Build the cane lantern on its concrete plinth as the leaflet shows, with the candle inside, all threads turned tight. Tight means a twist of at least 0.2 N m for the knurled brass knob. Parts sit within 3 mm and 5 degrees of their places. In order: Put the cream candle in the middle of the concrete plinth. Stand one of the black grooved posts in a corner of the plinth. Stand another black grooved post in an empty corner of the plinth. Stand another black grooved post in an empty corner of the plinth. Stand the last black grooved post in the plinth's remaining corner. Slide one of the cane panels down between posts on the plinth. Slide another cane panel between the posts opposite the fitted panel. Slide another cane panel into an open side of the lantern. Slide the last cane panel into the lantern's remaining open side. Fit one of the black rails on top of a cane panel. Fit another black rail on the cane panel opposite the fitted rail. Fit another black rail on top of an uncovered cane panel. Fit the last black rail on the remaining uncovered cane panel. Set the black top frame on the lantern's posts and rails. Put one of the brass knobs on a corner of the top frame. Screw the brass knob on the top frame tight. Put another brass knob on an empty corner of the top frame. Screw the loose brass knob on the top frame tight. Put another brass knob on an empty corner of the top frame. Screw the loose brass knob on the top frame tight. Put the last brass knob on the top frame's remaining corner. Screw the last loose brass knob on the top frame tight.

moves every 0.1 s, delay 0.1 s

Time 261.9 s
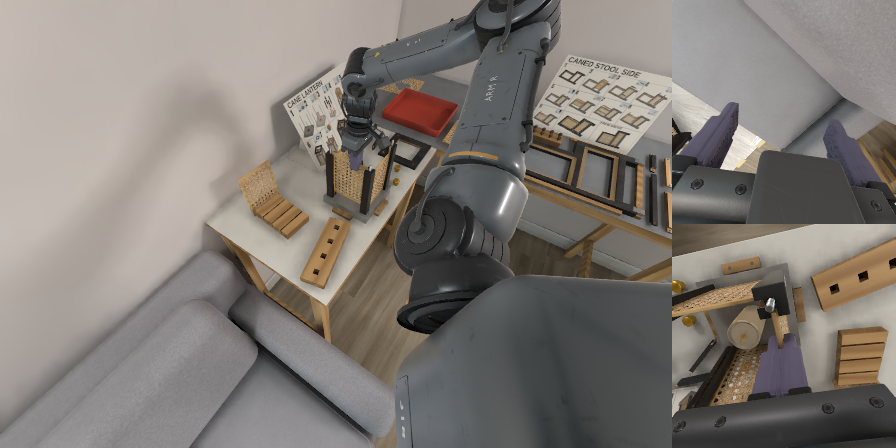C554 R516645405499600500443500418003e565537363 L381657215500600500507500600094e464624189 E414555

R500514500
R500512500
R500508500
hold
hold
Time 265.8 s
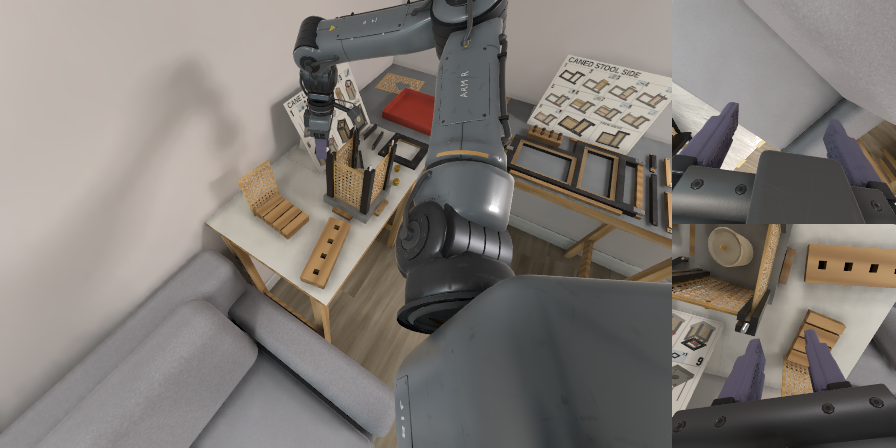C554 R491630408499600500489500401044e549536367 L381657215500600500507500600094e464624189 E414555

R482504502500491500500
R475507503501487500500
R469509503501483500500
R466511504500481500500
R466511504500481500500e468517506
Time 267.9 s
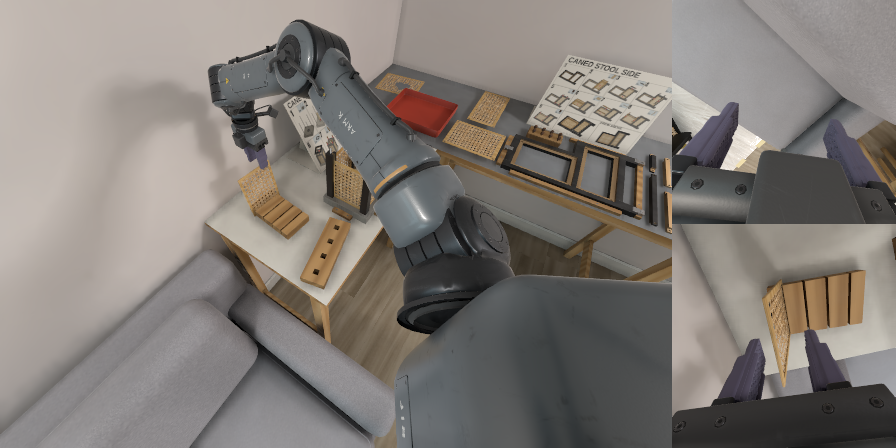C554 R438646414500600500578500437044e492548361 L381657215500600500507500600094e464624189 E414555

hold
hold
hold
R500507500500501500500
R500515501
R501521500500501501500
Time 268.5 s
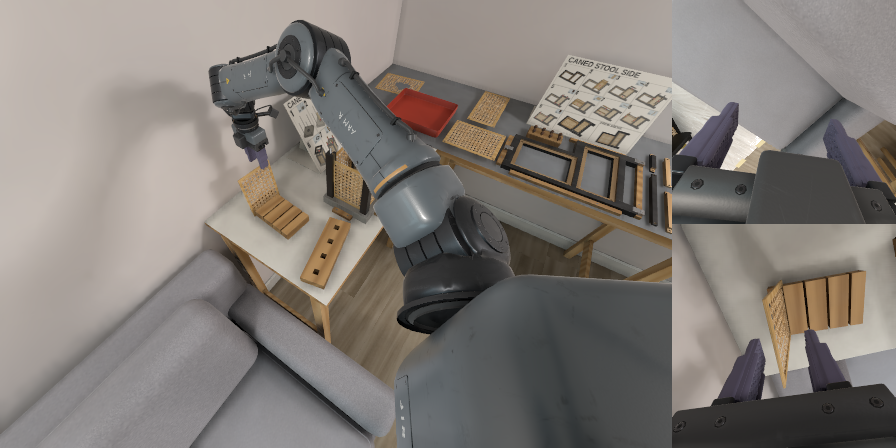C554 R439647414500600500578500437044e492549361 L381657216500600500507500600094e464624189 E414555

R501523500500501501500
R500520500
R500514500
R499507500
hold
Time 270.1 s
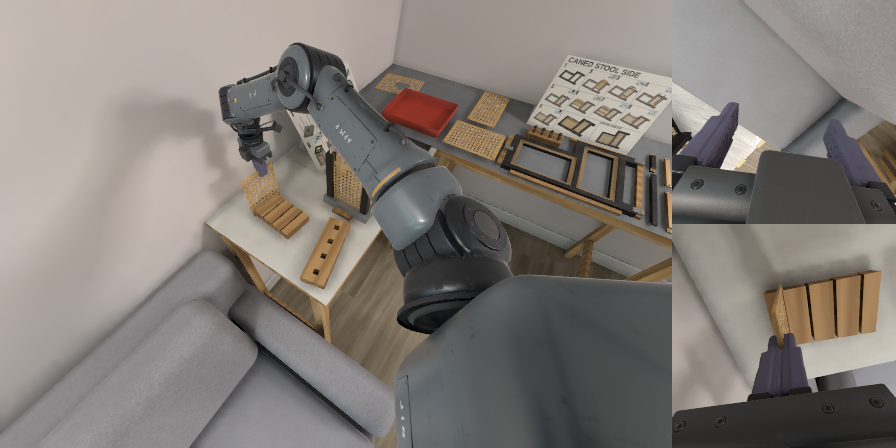C554 R439658414500600500577500436003e490556362 L381657215500600500507500600094e464624189 E414555

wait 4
R499500500
hold
hold
hold
R500490500
R500480500
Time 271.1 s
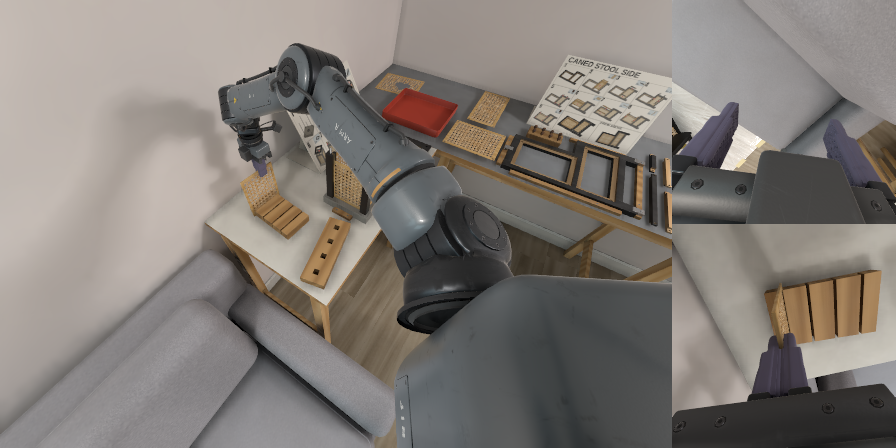C554 R439658414500600500577500436003e490556362 L381657215500600500507500600094e464624189 E414555

R501475500
R503473501500498500500
R512471504500493499500
R522469506500489499500
R531464509500484500500
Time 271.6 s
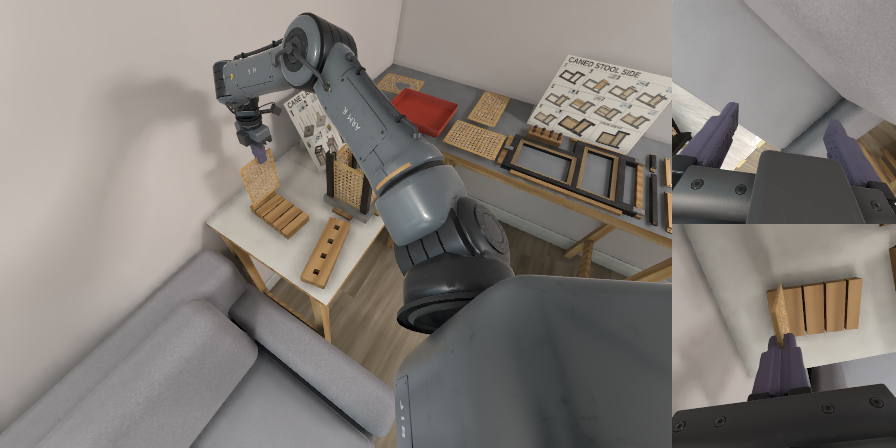C554 R442643415500600500581500442003e494547362 L381657215500600500507500600094e464624189 E414555

R538459512500480500500
R541457512499478499500
R541457512499478499500
R541457513500478499500
R541456513500478500500
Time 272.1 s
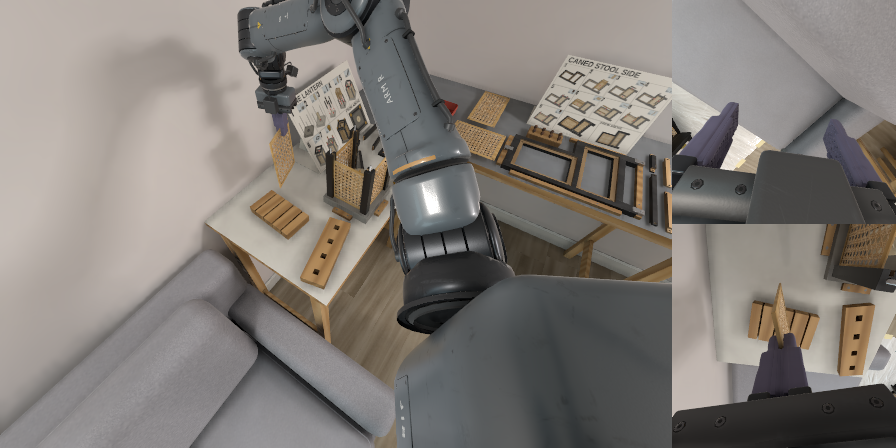C554 R463621421499600500597501477003e510530362 L381657215500600500507500600094e464624189 E414555

R541456512500478500500
R540458512500479499500
R535463511500481499500
R530468509500484500500
R524476507500487500500
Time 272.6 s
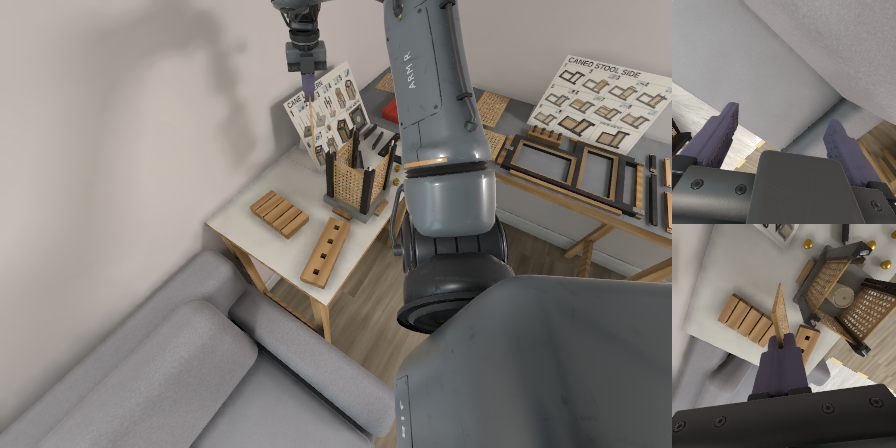C554 R484598428499600500599501515003e521516355 L381657215500600500507500600094e464624189 E414555

R518483506500490499500
R512490504500494499500
R509496503500495500500
R514499504500492500500
R522500506500488500500
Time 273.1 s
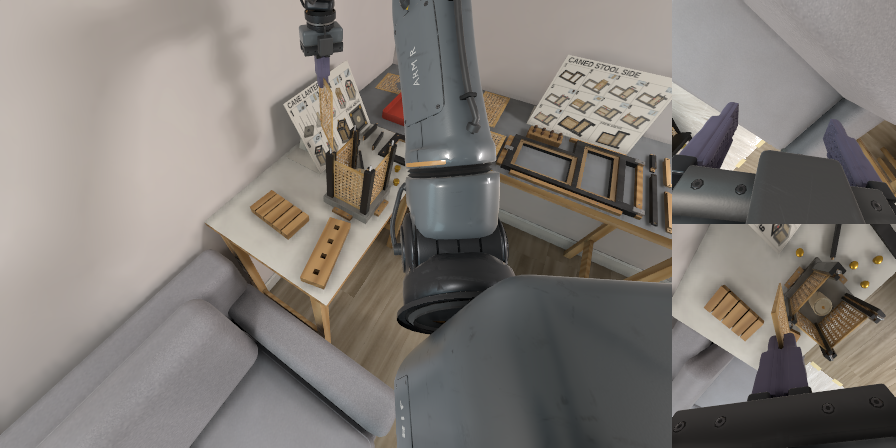C554 R493592430500600500595500531003e523513352 L381657215500600500507500600094e464624189 E414555

R534500510500482500500
R544501514500477500500
R548500515500475500500
R546500514500475500500
R540501512501479500500
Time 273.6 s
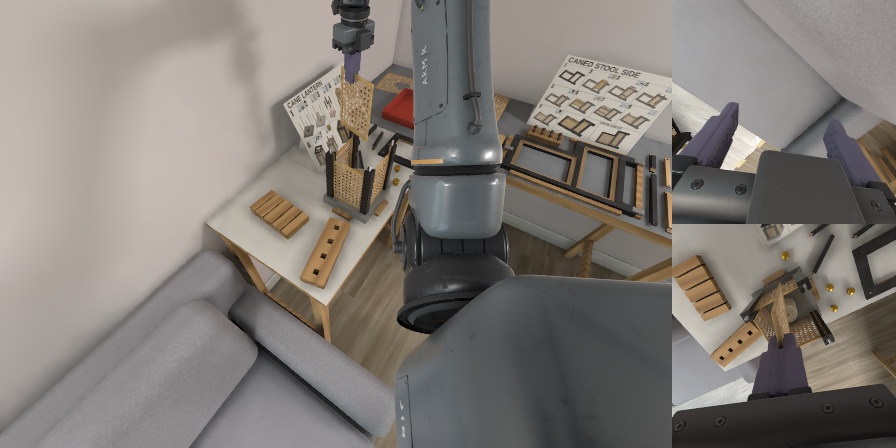C554 R511592436500600499579500562003e529512353 L381657215500600500507500600094e464624189 E414555

R532502509501483500500
R522503506500488500500
R514504504500492500500
R507503503
R503501501
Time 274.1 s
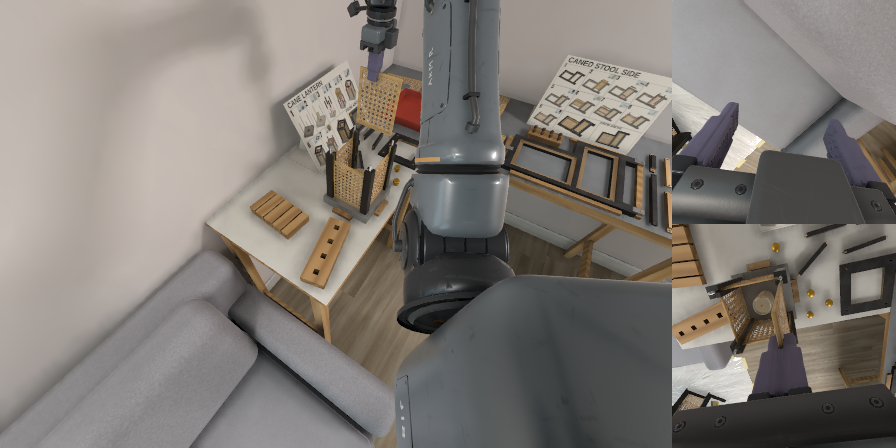C554 R528593440500600500557500582003e534513354 L381657215500600500507500600094e464624189 E414555

hold
hold
hold
R499502500
R499505500
R500506500
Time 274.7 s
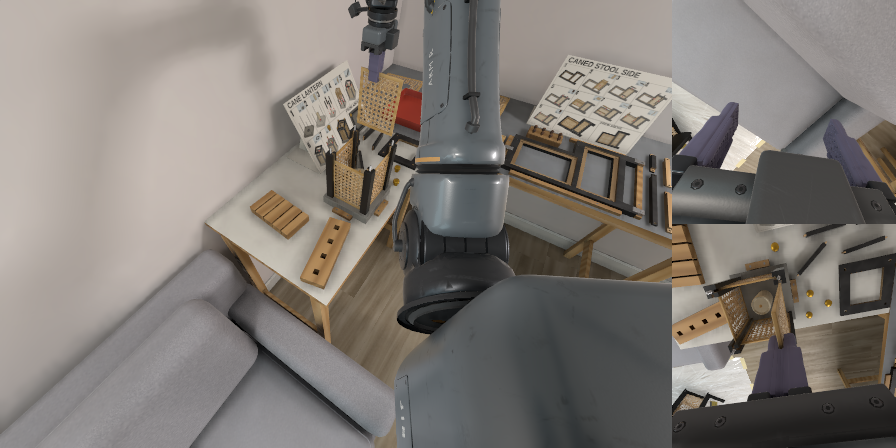C554 R528594441500600500557500582003e535514354 L381657216500600500507500600094e464624189 E414555

R500505500
R500505501
R500506501499499500500
R500506500
R500505500
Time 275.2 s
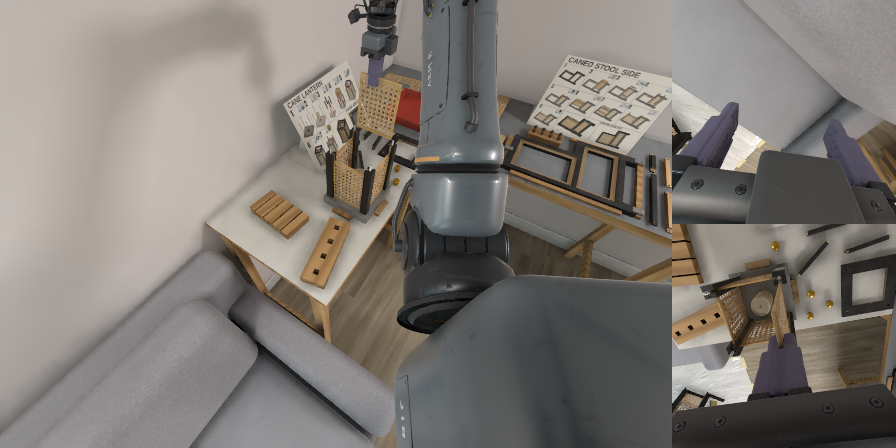C554 R528597441500600499556501583003e535515356 L381657215500600500507500600094e464624189 E414555

R499505500
R499506500
R500506500
R500506500
R500506500
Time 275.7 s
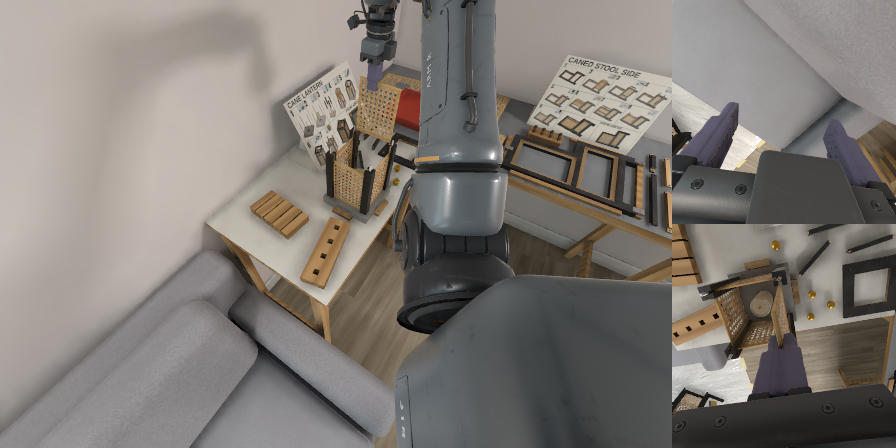C554 R528600441500600499556501583003e535516357 L381657215500600500507500600094e464624189 E414555

R500505500
R500505500
R500505500
R500506500
R500505500
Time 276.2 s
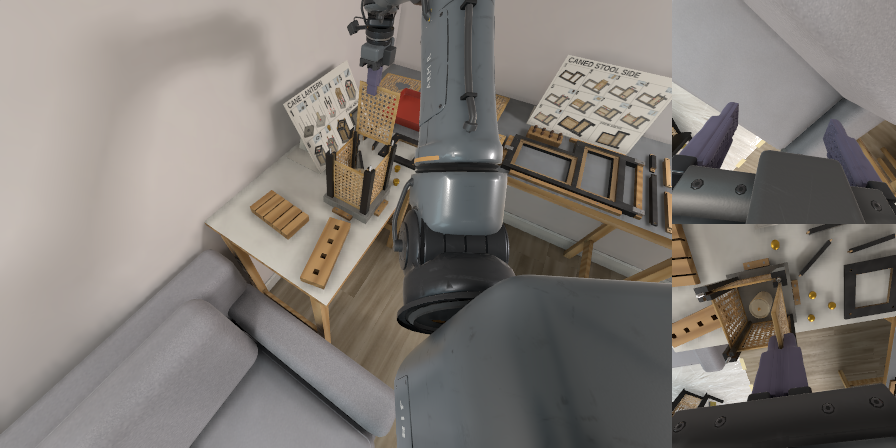C554 R528603441500600499556501583003e535517357 L381657215500600500507500600094e464624189 E414555

R500503500
hold
hold
R500501500
R500510500
R500521500
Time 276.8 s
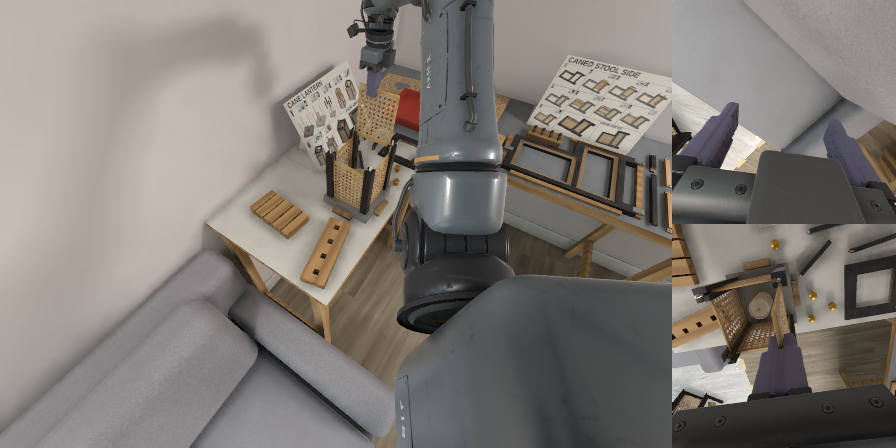C554 R528605441500600499556501583003e535518358 L381657216500600500507500600094e464624189 E414555

R500533500
R500542500
R500547499
R500547500
R500546500
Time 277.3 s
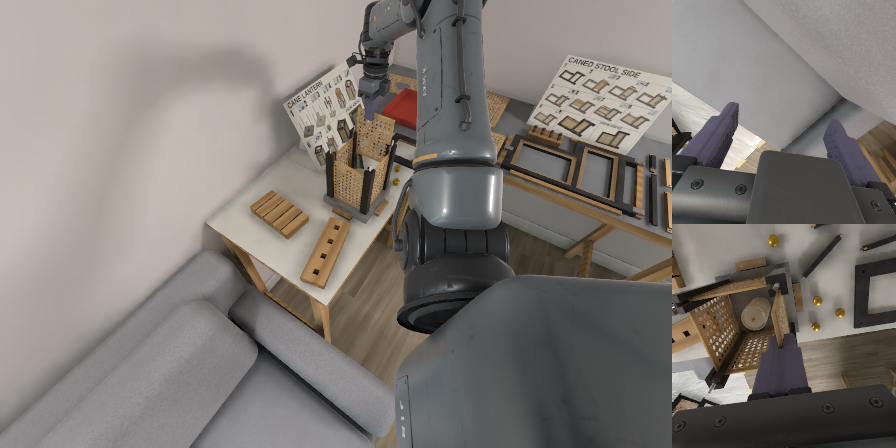C554 R528624441500600499556501583003e536525363 L381657215500600500507500600094e464624189 E414555

R500543500
R500535500
R500526500
R500519500
R500516500
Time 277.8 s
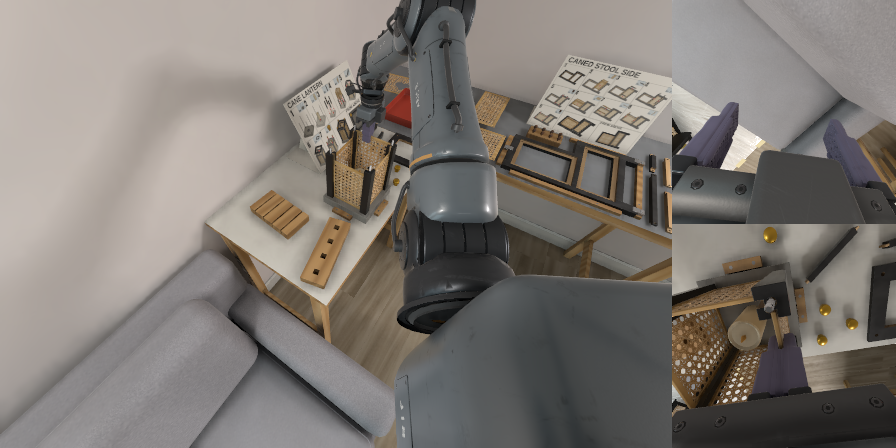C554 R528646441500600499556501583003e537537369 L381657215500600500507500600094e464624189 E414555

R500514501
R500513500
R500508500
hold
hold
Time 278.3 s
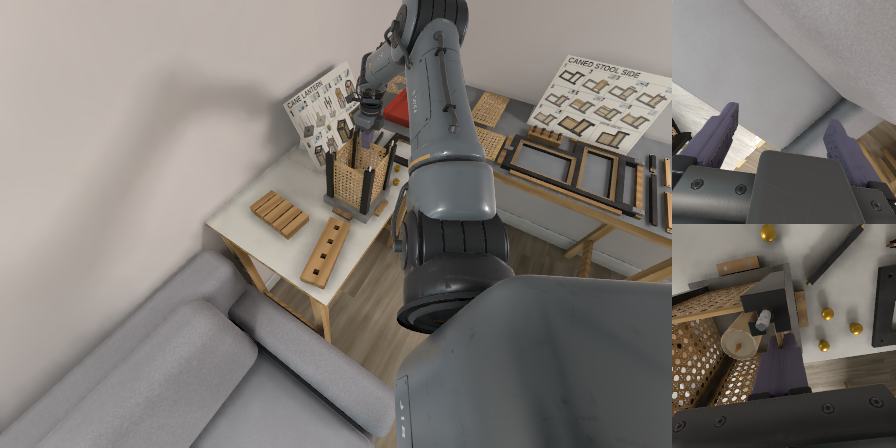C554 R528652441500600499556501583003e536541371 L381657216500600500507500600094e464624189 E414555

hold
R500500500
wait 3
R500500499500500500519
hold
R500500500
hold
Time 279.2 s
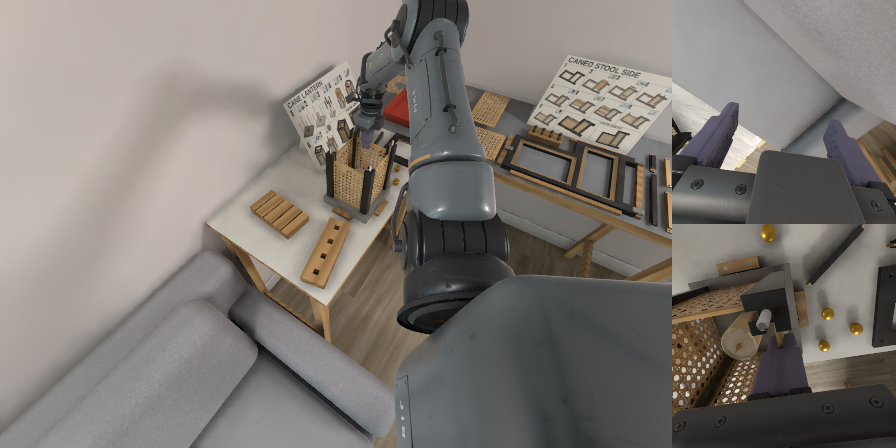C554 R528652441500600499556501583003e536541371 L381657215500600500507500600094e464624189 E414555

hold
hold
R500497500 L499494500501500503500
R500488500 L497478501504499510500
R500477499 L497465502506499516500
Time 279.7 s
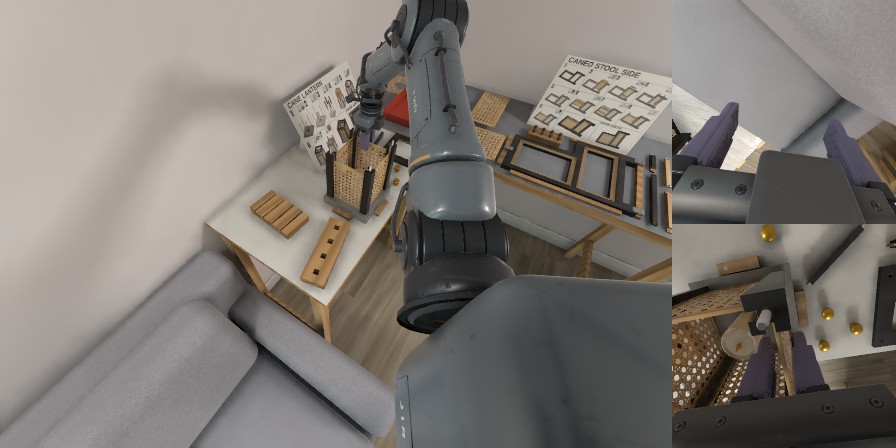C554 R528651441500600499556501583022e536541371 L380656216498600501507500600094e465625189 E414555

R500465500 L497460502506499516500
R500457501 L497467501504499512500
R499456500 L498482501502500506500
R500463499
R500473500 L500500500500500500500
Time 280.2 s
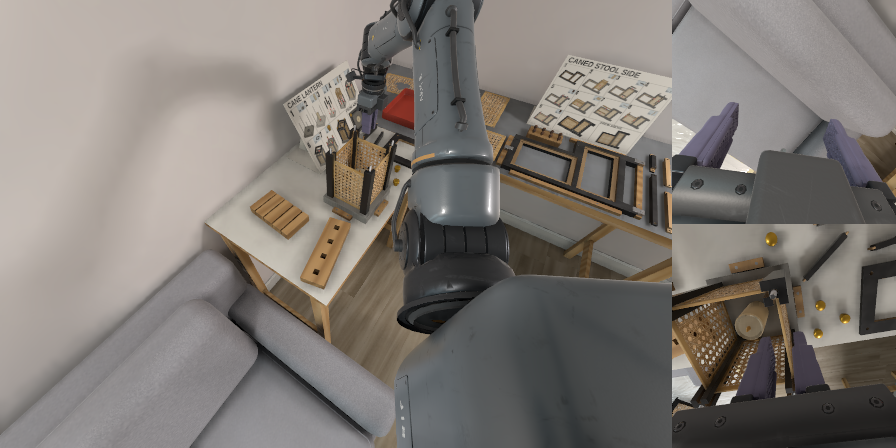C554 R528634441500600500556500583022e536529365 L379640216475597509506493600094e469629189 E414555

R500482500
R500492500
hold
hold
hold
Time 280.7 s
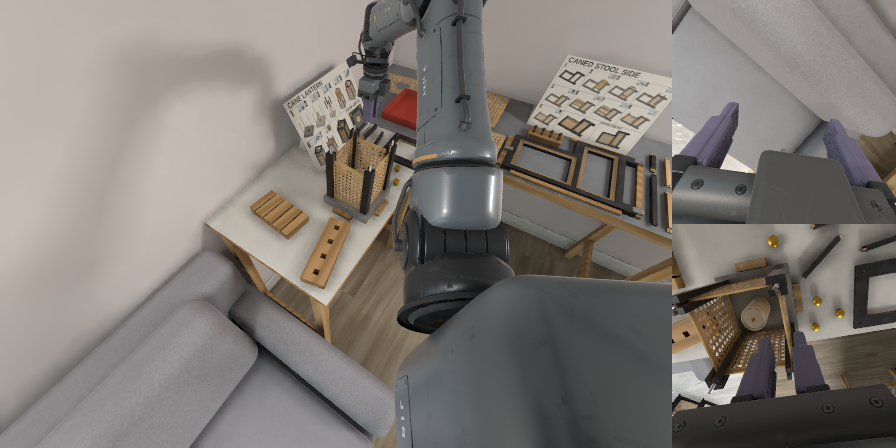C554 R528624441500600499556501583022e536525363 L379639216475596509507493600094e469629189 E414555

B499499500
B496496501
B491491503
R501499501 B485486505
B479480507
B474475508
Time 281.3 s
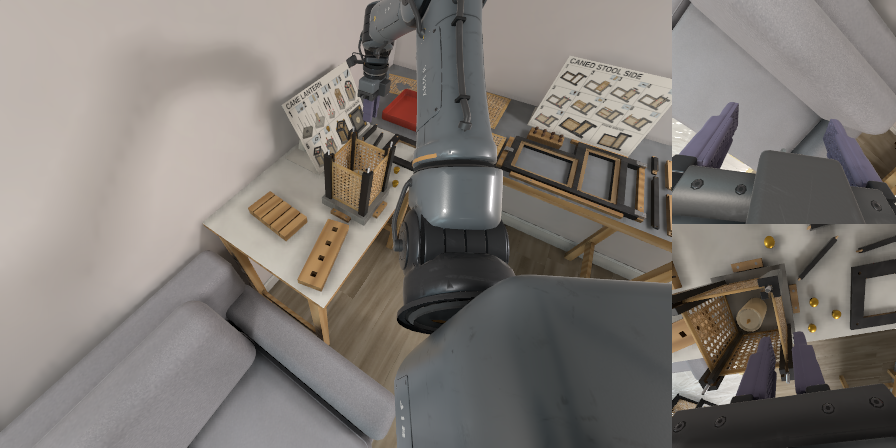C555 R527623442500600499556501583022e536524364 L378638218475596509507493599094e469628191 E414555

B469471510
B465467511
B462463512
B458459513
B455456515
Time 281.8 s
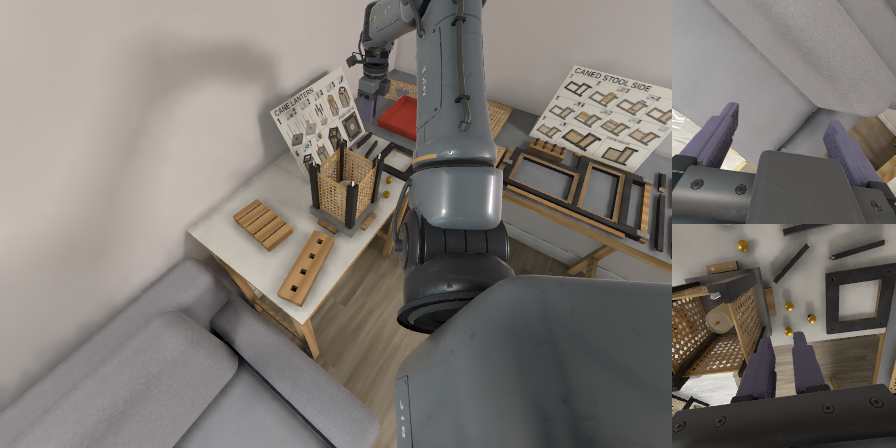C554 R527624445500600499555501583022e536526367 L381640218475596508505493600094e472630193 E414555

B453454516
B452453516
B451452516
B450451516
B449451516
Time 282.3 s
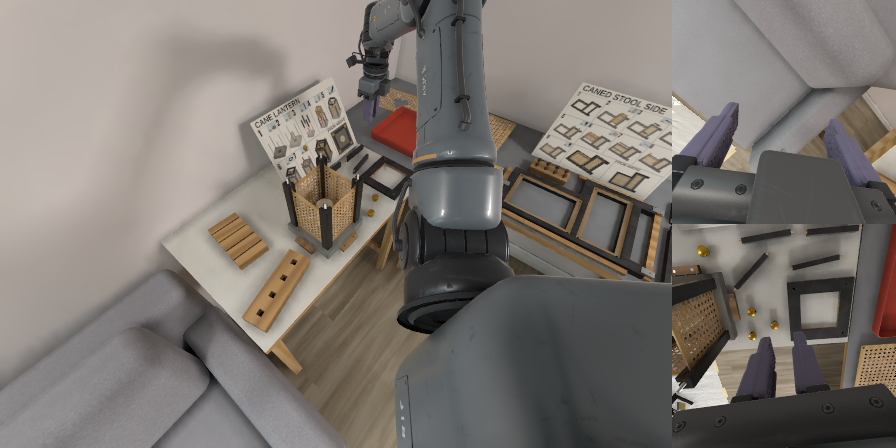C555 R530624447500600499556501583022e539526369 L381640223475596509507493599094e471630196 E414555

B450452516
B452454515
B454455515
B456457514
B459460513
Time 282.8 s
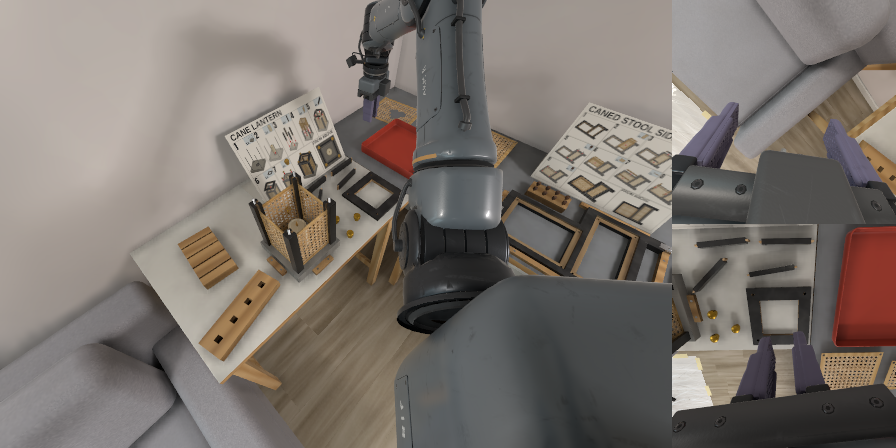C555 R530622441500600499557501582022e540523366 L380637218475596509507493599094e473627192 E414555

B463464512
B467469511
B472473509
B476477508
B483484506
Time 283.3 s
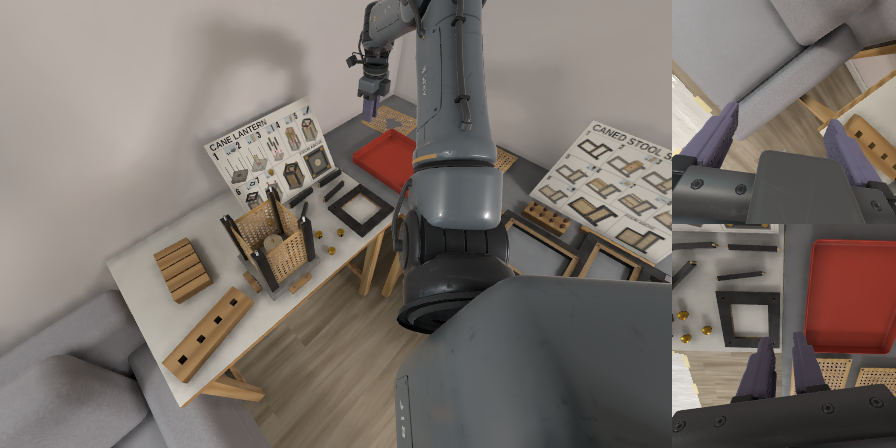C554 R527624440500600499556501583022e536526362 L380640214475596509506493600094e470630188 E414555

B493494504
B499500502
hold
hold
hold
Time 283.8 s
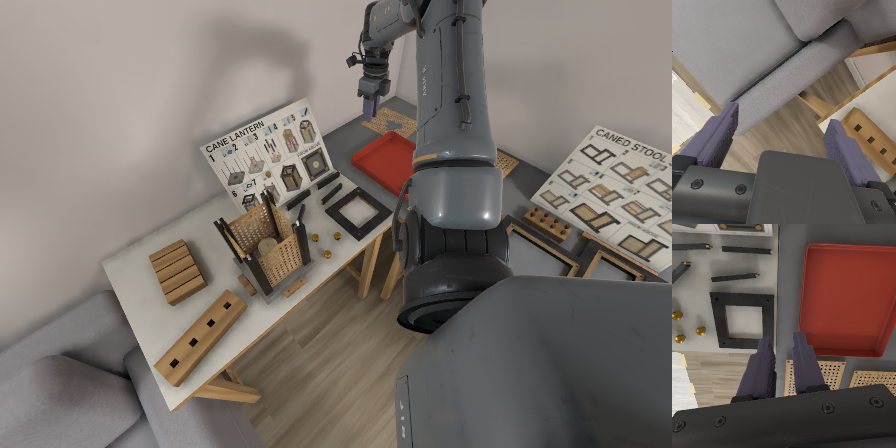C555 R527622442500600499556501583022e536523364 L378637217475596509507493600094e468627190 E414555

hold
hold
hold
hold
L500501500
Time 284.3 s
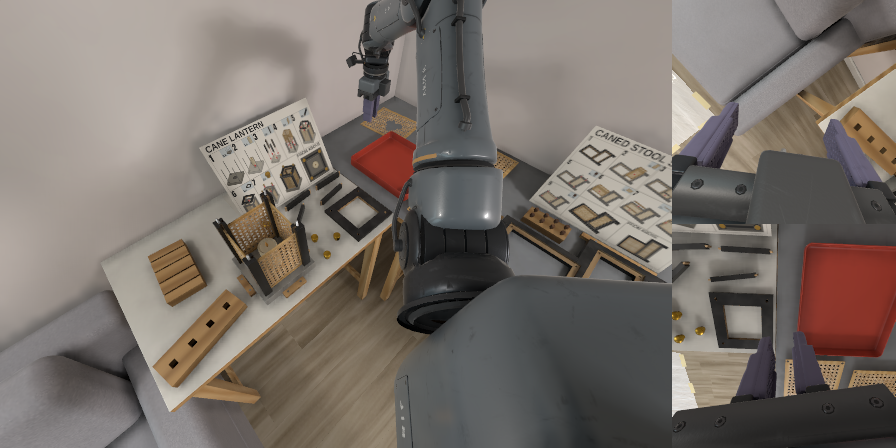C555 R527622442500600499556501583022e536523364 L378637217475596509507493600094e468627190 E414555

R500499500e500502499 L500503500e500504500
Re500504498 L500507500e500507500
Re499505497 L500510500e500510500
Re499506496 L500512500e500512500
Re499509496 L500515500e500515500
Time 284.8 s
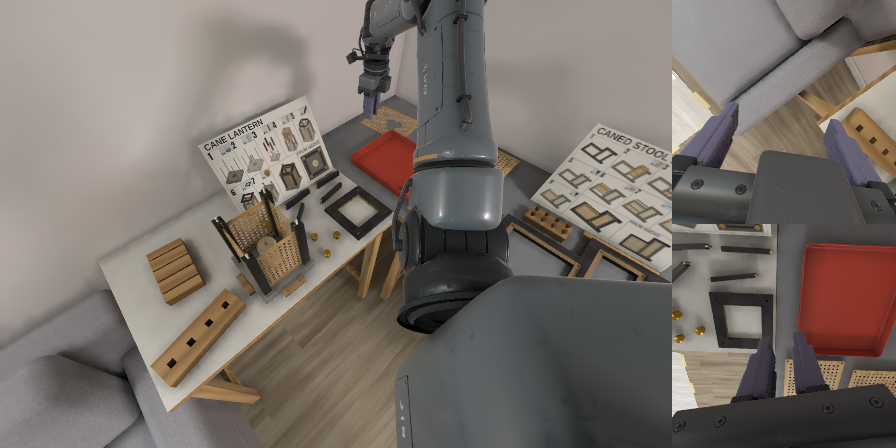C555 R527619442500600499556501583022e535522363 L378637217475596509507493600094e468628190 E414555

Re499510495 L500516500e500517500
Re499511494 L500518500e500519500
Re499512494 L500519500e500520500
Re499513494 L500520500e500520500
Re498513495 L500520500e500520500
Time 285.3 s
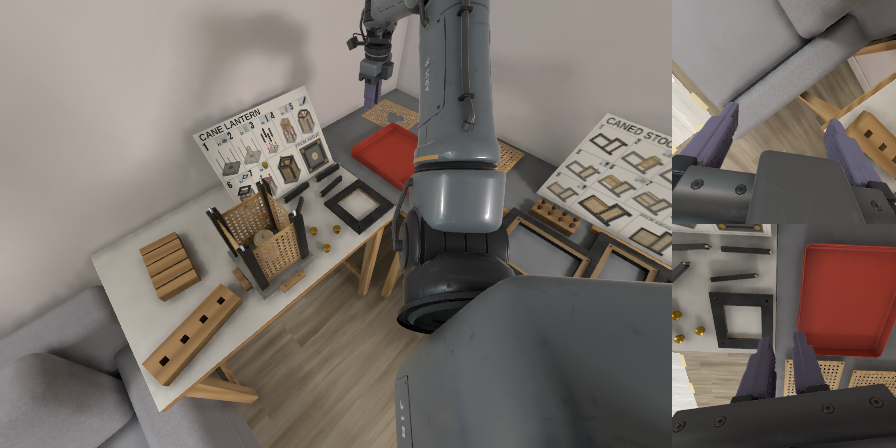C555 R526615441500600500556501583022e534523359 L378643216475596509506493600094e468633189 E414555

Re498513495 L500521500e500520500
Re498513495 L500520500e500520500
Re498514495 L500519500e500519500
Re498513496 L500516500e499518501
Re499512497 L500514500e500515501
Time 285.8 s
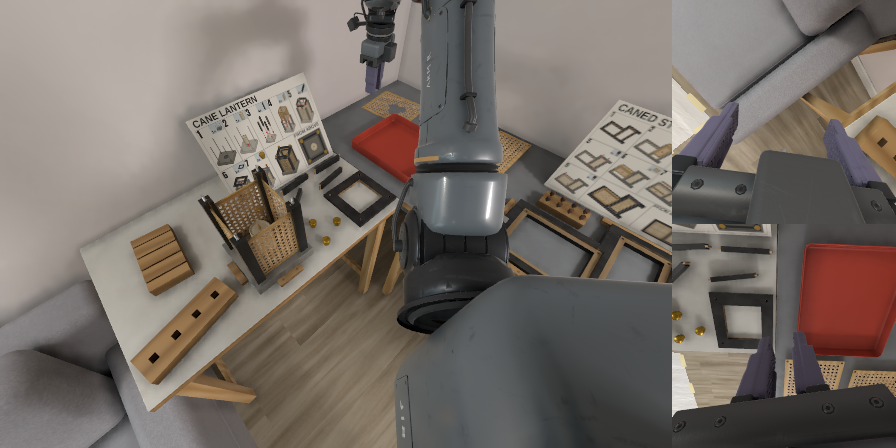C554 R527606444500600499556501583022e534522360 L379646219475596509506493600094e469635192 E414555

R500501500e499509498 L500512500e500512500
Re499507498 L500510500e500509499
L500507500e500507500
hold
L500501500
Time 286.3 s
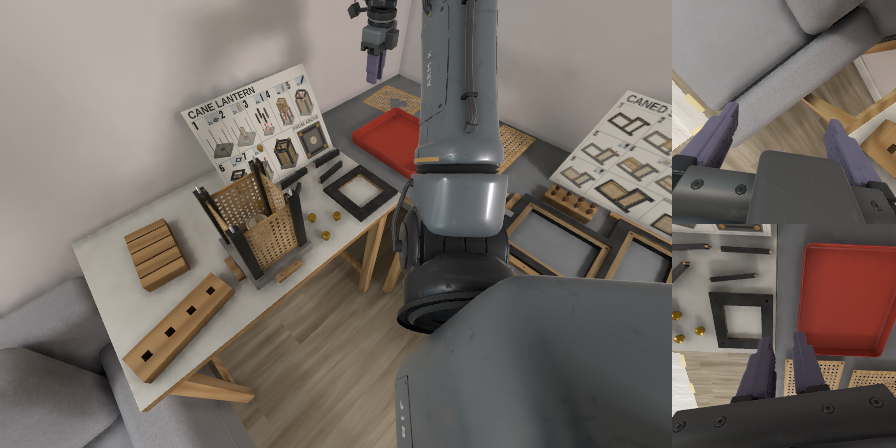C555 R526594443500600499556501583022e533514357 L378639218475596509507493600094e468629191 E414555

hold
hold
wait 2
E510497
E535491
E563483
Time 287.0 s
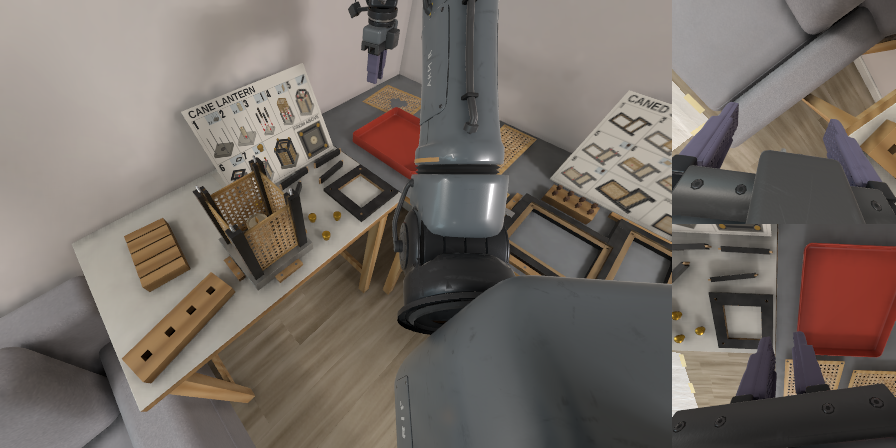C555 R528595443500600499557501582022e534516357 L378641219475596509507493599094e468631192 E414555

E581478
E578479
E554486
hold
hold
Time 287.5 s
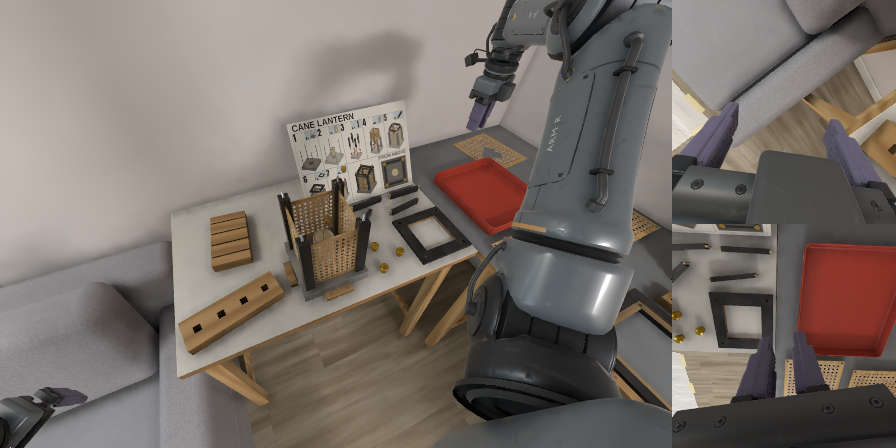C550 R594593420500600499581501559022e571514337 L379639258480596517540493591094e454629203 E435549

hold
hold
hold
hold
R496507499500496500508
R491515499500490500500
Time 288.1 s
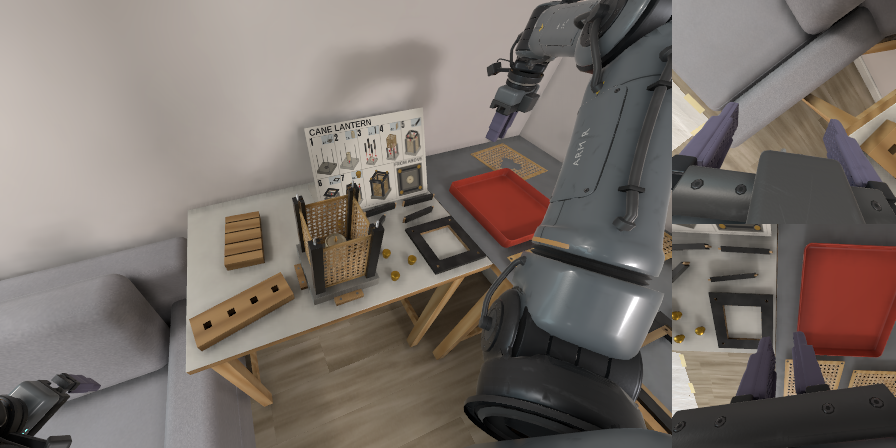C548 R611600413500600500584501555022e584520331 L387646263481596518545493589094e460635204 E437548

R485525498500484500500
R479533497500478500500
R473542496500472500500
R470547496501468500500
R469550496501466500500
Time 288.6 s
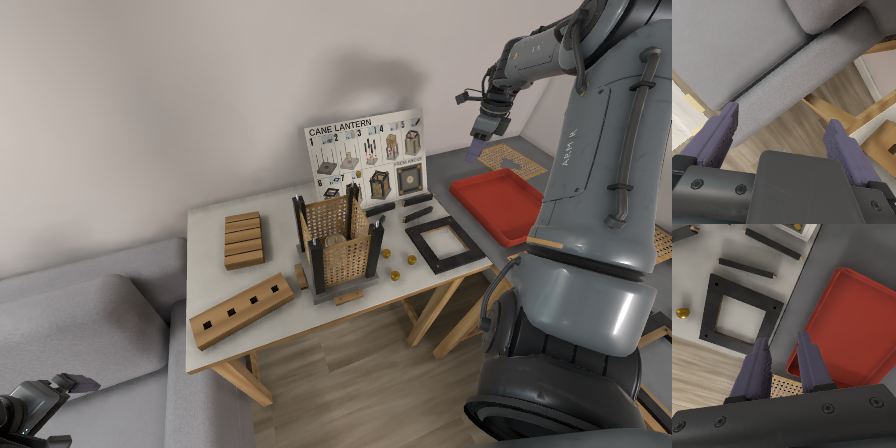C548 R602615411500600499560501580030e581521333 L387646263481596518545493589094e460635204 E437548

R469550495500466500500
R469550495500467501500
R469549496500467501500
R471547496500469500500
R474542497501472500500
